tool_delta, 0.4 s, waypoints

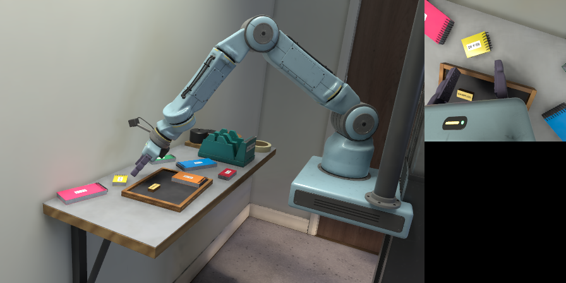R -191 376 994, -59 81 -2, -4 -1 100, 68. Camera 1229, 2 28 96, 100 -9 0

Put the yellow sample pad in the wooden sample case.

R533498536508529492500
